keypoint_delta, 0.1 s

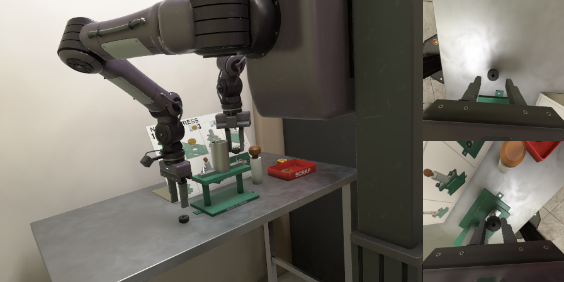R 57 247 1065, 0 100 1, 98 0 -22, 29. L -134 350 901, 0 100 0, -58 0 82, 50. Base. Camera 421, -2 20 98, 99 11 0

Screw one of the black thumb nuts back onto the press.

R500502501515499496486499502 L500500500 B500500500
